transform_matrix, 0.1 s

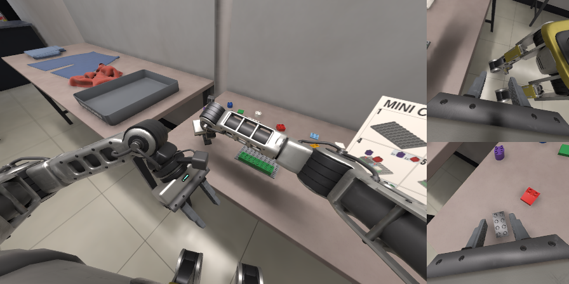R 562 128 46, 54 24 -81, 41 -91 0, 48. L 233 50 107, -26 -59 -76, -91 41 0, 48. Base. Camera 119 15 456, 68 13 -72, 19 -98 0
right matrix: 0.737 0.409 0.538 0.562 0.331 -0.913 0.240 0.128 0.590 0.001 -0.808 0.046; gripper: 0.048
left matrix: -0.310 -0.914 -0.263 0.233 -0.699 0.406 -0.588 0.050 0.644 0.001 -0.765 0.107; gripper: 0.048
base: 0.000 0.000 0.000

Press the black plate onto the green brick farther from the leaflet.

right matrix: 0.737 0.410 0.538 0.562 0.331 -0.912 0.242 0.128 0.590 0.000 -0.808 0.037
left matrix: -0.310 -0.914 -0.263 0.233 -0.699 0.406 -0.588 0.050 0.644 0.002 -0.765 0.107
